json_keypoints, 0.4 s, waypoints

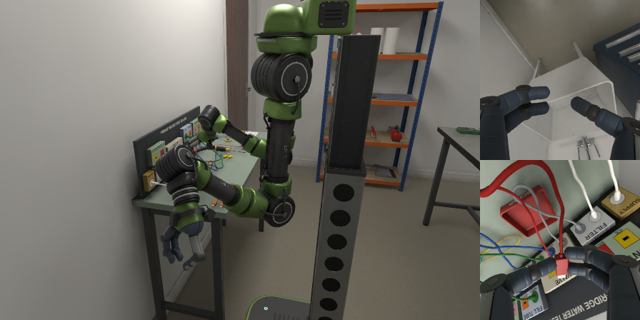R 539 -246 1029, 64 -7 -76, 50 79 35, 9, tips 0 -12 127, 12 14 131, -12 15 131. L 253 521 1052, 9 28 -96, -85 52 7, 27, tips 0 22 129, 12 -21 131, -12 -21 130. Base. Camera -27 1039 1544, 24 -90 -37, -97 -26 0
{"right": {"points": [461.6, -237.8, 1120.7, 531.7, -257.6, 1024.2, 546.2, -234.4, 1034.4], "thumb": [0.0, -11.8, 126.9], "index": [11.5, 14.1, 130.8], "middle": [-11.5, 14.9, 130.6]}, "left": {"points": [242.4, 487.1, 1166.5, 233.4, 532.8, 1053.5, 273.1, 508.7, 1050.2], "thumb": [0.0, 22.5, 129.2], "index": [11.5, -21.3, 130.6], "middle": [-11.5, -21.0, 130.4]}, "base": [0.0, 0.0, 0.000]}

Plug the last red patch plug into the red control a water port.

{"right": {"points": [537.4, -215.3, 1146.5, 578.1, -221.8, 1033.4, 581.0, -202.1, 1035.1], "thumb": [0.0, -6.8, 124.8], "index": [11.5, 7.1, 126.8], "middle": [-11.5, 7.9, 127.6]}, "left": {"points": [242.3, 487.1, 1166.6, 233.2, 532.8, 1053.6, 273.0, 508.6, 1050.3], "thumb": [0.0, 23.2, 129.9], "index": [11.5, -22.0, 131.0], "middle": [-11.5, -21.5, 130.5]}, "base": [0.0, -0.1, 0.000]}
